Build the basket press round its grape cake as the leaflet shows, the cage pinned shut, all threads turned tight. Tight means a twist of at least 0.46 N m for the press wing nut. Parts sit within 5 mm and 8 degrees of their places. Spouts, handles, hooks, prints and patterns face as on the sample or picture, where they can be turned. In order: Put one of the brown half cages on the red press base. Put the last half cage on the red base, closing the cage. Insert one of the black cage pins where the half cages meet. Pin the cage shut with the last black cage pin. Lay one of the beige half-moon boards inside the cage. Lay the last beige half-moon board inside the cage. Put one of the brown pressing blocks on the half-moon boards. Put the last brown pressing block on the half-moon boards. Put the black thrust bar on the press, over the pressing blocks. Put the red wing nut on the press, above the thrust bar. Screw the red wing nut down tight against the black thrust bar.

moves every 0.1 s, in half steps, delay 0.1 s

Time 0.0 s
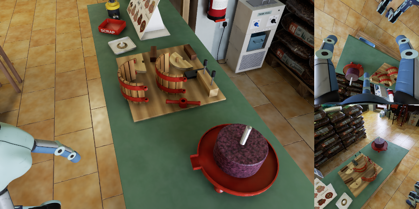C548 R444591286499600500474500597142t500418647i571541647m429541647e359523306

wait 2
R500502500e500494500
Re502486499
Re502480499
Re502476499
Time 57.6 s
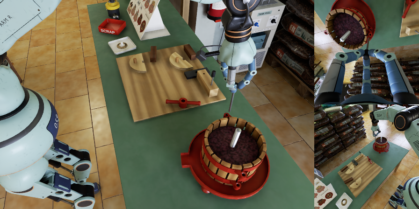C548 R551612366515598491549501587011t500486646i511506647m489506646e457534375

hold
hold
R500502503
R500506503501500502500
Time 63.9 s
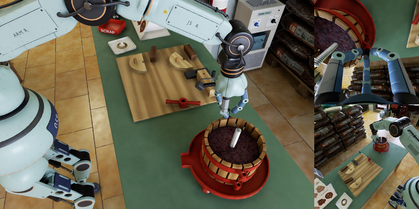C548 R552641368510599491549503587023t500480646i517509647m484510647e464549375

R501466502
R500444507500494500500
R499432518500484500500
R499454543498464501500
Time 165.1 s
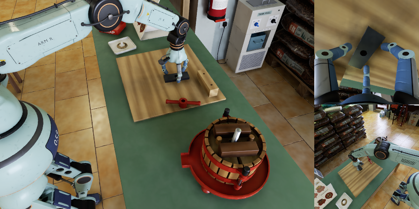C548 R519678459500600500483500599078t500453646i540523647m459523647e457574412

hold
hold
R500500500
Rt500510500m508496500
Rt500515500i487493500m513493500
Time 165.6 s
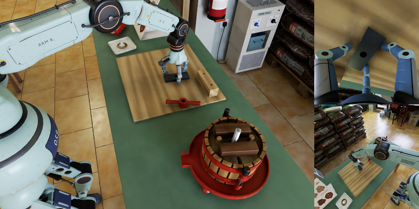C548 R518679459500600500483500599078t500453646i540523647m459523647e457575412

hold
Ri485491499m509495499
Rt500508500i486491498m510492499
Rt500512499i486489497m512489497
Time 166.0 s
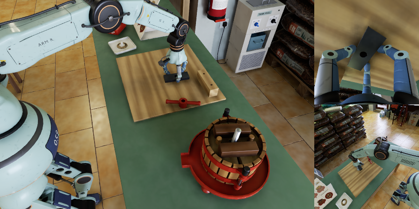C548 R518679459500600500483500599056t500463647i529519647m470519647e457575412

Rt500517498i487487497m513487497
Rt500521496i491486497m511486496
Rt500524493i494485496m509485495
Rt500527490i497484495m507484494
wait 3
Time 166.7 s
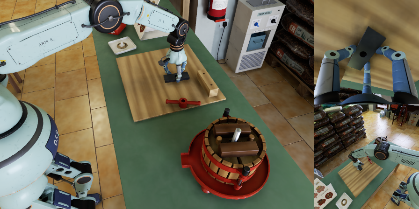C548 R518679459501600500483501599050t500465648i526518647m474518647e457576412

R500486500
R500468497
R506436491500506500500
R509412476500514500500
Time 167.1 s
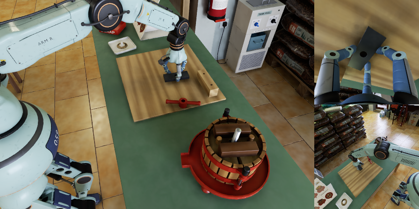C548 R518677459500600500483500599050t500465648i526518647m474518647e457573412

R517412445500528500500
R525426417501542502500
R532438402501550502500
R531442400498552501500
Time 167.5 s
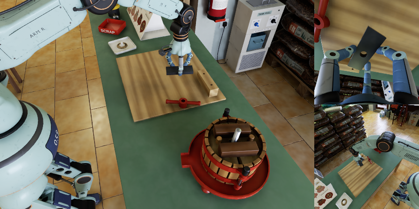C548 R522660448500600500504500600050t500465648i526518647m474518647e458556405

R531444400498554501500
R533446396498554501500
R531448397498552501500
R533446396500554500500
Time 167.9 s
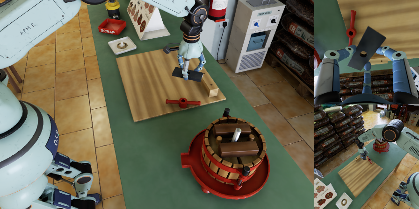C548 R529648426500600500543500590050t500465648i526518647m474518647e459545392

R533446396500554500500
R533448396498554501500
R532448399498554501500
R533446396498554501500
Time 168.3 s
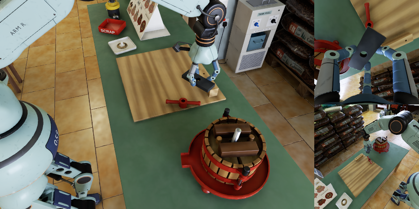C548 R536637403499600500575500566050t500465648i526518647m474518647e460538380

R533446396497554500500
R531450400497552500500
R530450403500550500500
R528454413500546500500
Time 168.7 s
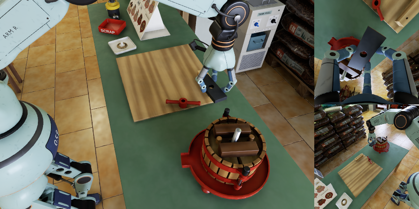C548 R543625378499600500597501526050t500465648i526518647m474518647e462536367

R520466436498532501500
R512478462498520501500
R505490484
R501496494499502498500
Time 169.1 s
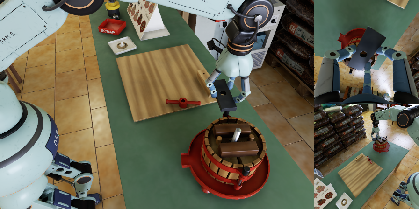C548 R547619366499600500600501505050t500465648i526518647m474518647e463537363

hold
R498496501500500500500
hold
hold
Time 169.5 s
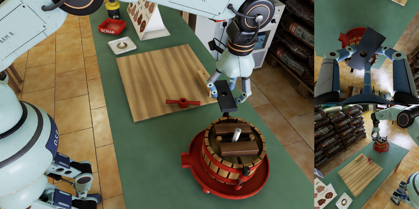C548 R547619366499600500600501504050t500465648i526518647m474518647e463537362

B500496500
B500488500
B501480499
B501474499
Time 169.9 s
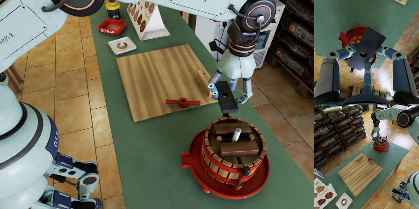C548 R548619363499600499600501504050t500465648i526518647m474518647e463537360

B501470499
B500469499
B500471499
B500475499
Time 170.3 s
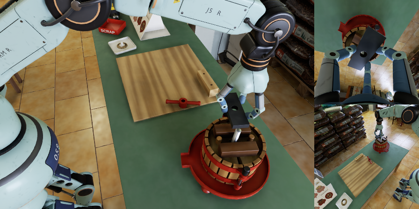C548 R552619350499600500600501504050t500465648i526518647m474518647e467537348

B501481499
B501489500
hold
hold
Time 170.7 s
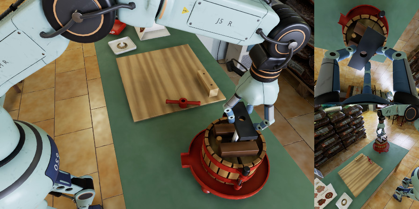C548 R554619342499600500600501504050t500465648i526518647m474518647e469537340

hold
hold
hold
hold
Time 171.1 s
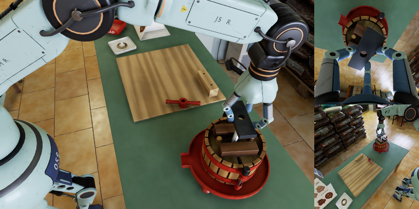C548 R554619343499600500600501504050t500465648i526518647m474518647e469537340

hold
R500508497
R502520493498502501500
R503528490
R502528493498502501500
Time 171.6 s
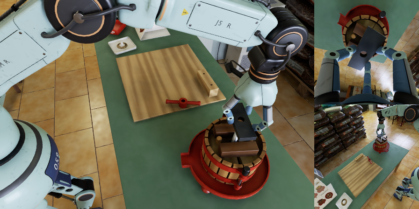C548 R554622342499600499600501503050t500465648i526518647m474518647e470538340

R499526496
R499520498
R500518500
R500522500
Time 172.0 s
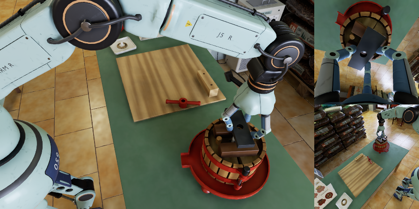C548 R554628341498600498600502502050t500465648i526518647m474518647e472541340

R500526500
R500526500
R499522498
R497518500
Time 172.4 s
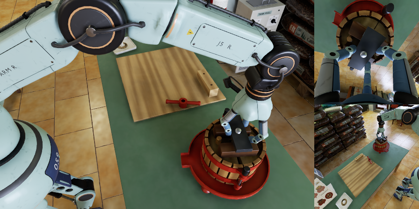C548 R554634341498600498600502502050t500465648i526518647m474518647e473544340

R499510498
hold
R500498500
hold
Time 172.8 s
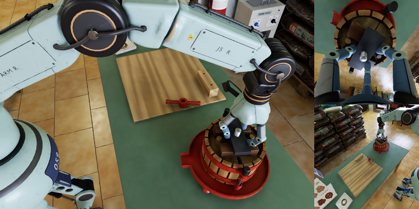C548 R554636341498600499600502502050t500464648i526518647m474518647e473544340

R500502500t500503499i501499500m498498500
Rt500501500m499499500
Rt500499500i501500500m499500500
Rt500498500i503501500m498501500
Rt500496500i505502500m496502500
Rt500494499i510503500m490503500
R500500500t500496499i511503500m491501500
Rt500499499i510502500m494500500
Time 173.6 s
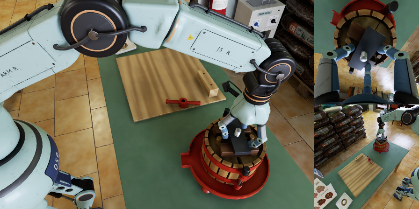C548 R554636341498600498600502502063t500458648i531521647m468522647e473545340

R500498500t500502499i507501500m498499500
R500484500i502499500m500499500
R498466501i498499500
R496440508500498500500
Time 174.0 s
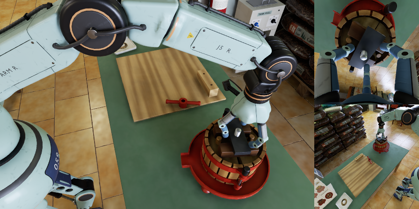C548 R554634341498600498600502502069t500459647i539521647m464521647e473544340

R491428522500496500500i497499500
R474458556500492500500
R459502590500488500500
R452526607502484499500i499500500
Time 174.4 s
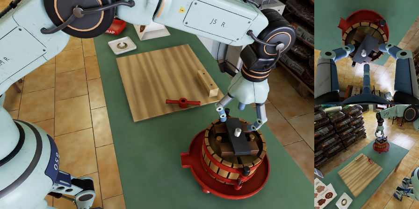C548 R550624350499600498600501507067t500459647i536520647m464521647e469537342

R452534607503484500500
R451538606501484502500
R452538603500484500500
R451536606502484499500
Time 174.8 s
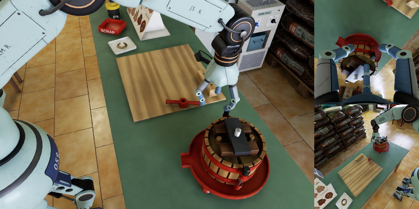C548 R540632373499600499598501519066t500459647i536521647m464521647e465533353

R453536604503486500500
R452538603503486500500
R453544602502484499500
R457556594502486499500
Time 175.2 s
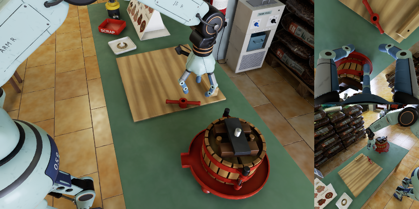C548 R530640396500600499595501530066t500459647i536521647m464521647e461533364

R464572579500488500500
R475586553500492500500
R487594529502496499500
R496572511503498500500
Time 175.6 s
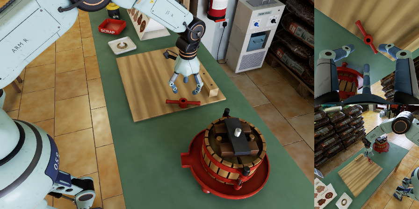C548 R523657411500600499593500537066t500459647i536521647m464521647e462541375

R500546503
R500520500
R500506500
hold
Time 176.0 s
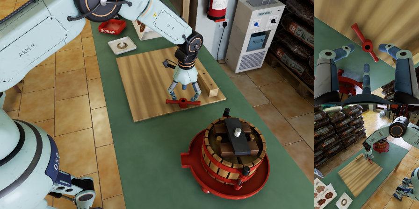C548 R523665412500600500593500538066t500459647i536521647m464521647e464548377

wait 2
R501512502t500501500i499499500m501499500
R501526504500498500500
R499538506
R498544504500498497500
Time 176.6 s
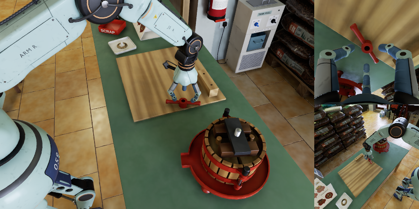C548 R523668412500600500592500538065t500460647i535520647m465520647e465550378

R498540501
R500530500500500500500
R502516499
hold
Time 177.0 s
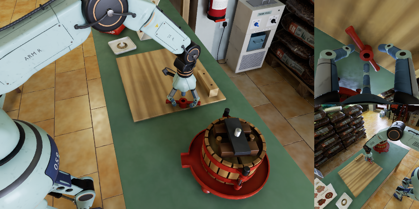C548 R523676413500600500592500539064t500460647i535520647m465520647e466556379

R500500500
hold
Rt500505500i495498500m505497500
hold
Rt500505500i495498500m505497500
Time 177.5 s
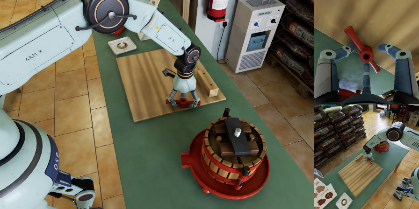C548 R523677413500600500592500539063t500461647i534520647m466519647e467556379

Rt500505500i496497500m505497500
Rt500505500i496497500m505497500
Rt500505500i496497500m505497500
Rt500505500i496497500m505497500
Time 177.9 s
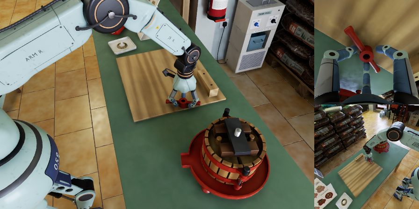C548 R523677413500600500592500539049t500468647i528516647m472516647e467556379

Rt500505500i496497500m505497500
Rt500505500i495498500m505497500
Rt500506500i495498500m506497500
Rt500506500i495498500m506497500
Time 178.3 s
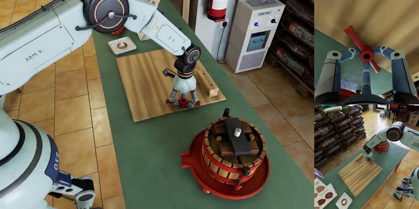C548 R523677413500600500592500539037t500473647i524513647m477513647e467556379

Rt500506500i500500499m506497500
Rt500507499i500500499m507497499
Rt500506497i492495497m508496496
Rt500514494i480488491m518490490
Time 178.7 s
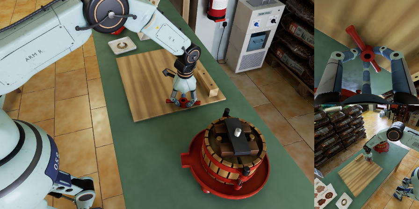C548 R523677413500600500592500539032t500478648i524514647m481511648e466556379

Rt500517491i474485487m523486486
hold
Rt500518491
Rm523488486
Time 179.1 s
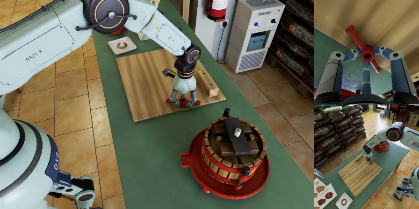C548 R523677413500600500592500539029t500479647i522513647m482509647e467556379

Rt500518491i475484486m524488485
Rt500519491
R500496500i474483485m525488485
R500482500t500520490i473483484
R500462500m526487484
